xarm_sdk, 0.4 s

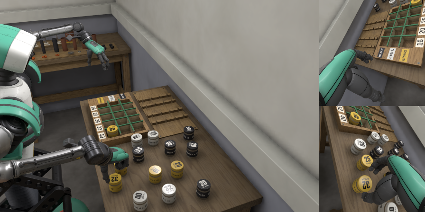R 355 -317 946, 0 1 -100, 70 71 0, 57, tips 15 11 125, 24 82 125, 6 83 125, -10 40 66, -21 39 60. L 425 391 1041, -2 0 -100, -71 70 1, 93, tips 15 7 124, 24 -101 126, 7 -101 125, -10 -40 66, -21 -39 60. Base. Camera 280 -1004 1642, 29 80 -54, 94 -34 -1
right.set_servo_cartesian([354.8, -317.3, 945.7, 179.7, -0.4, 135.6])
right.set_gripper_position(501)
right.move_thumb(14.7, 10.9, 124.5)
right.move_index(24.1, 82.3, 125.4)
right.move_middle(6.1, 82.6, 125.4)
right.move_ring(-10.0, 40.4, 66.0)
right.move_little(-21.1, 39.2, 59.5)
left.set_servo_cartesian([425.5, 391.4, 1040.9, 179.5, -0.7, -134.4])
left.set_gripper_position(826)
left.move_thumb(14.8, 7.3, 124.3)
left.move_index(24.1, -101.2, 125.6)
left.move_middle(6.5, -100.8, 125.5)
left.move_ring(-9.7, -40.2, 66.0)
left.move_little(-21.4, -38.7, 59.6)
base.move(0.0, 0.0, 0.0)

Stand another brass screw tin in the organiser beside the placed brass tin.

right.set_servo_cartesian([355.6, -318.7, 938.3, 180.1, -0.4, 135.7])
right.set_gripper_position(506)
right.move_thumb(14.8, 10.3, 124.6)
right.move_index(24.1, 81.7, 125.4)
right.move_middle(6.0, 82.7, 125.4)
right.move_ring(-10.1, 40.5, 65.6)
right.move_little(-20.8, 39.2, 59.6)
left.set_servo_cartesian([425.7, 391.8, 1040.7, 179.4, -0.7, -134.4])
left.move_thumb(14.9, 7.4, 123.9)
left.move_index(24.1, -101.1, 125.6)
left.move_middle(6.4, -101.3, 124.8)
left.move_ring(-9.7, -40.3, 65.7)
left.move_little(-21.2, -38.6, 59.7)
base.move(0.0, -0.1, 0.0)
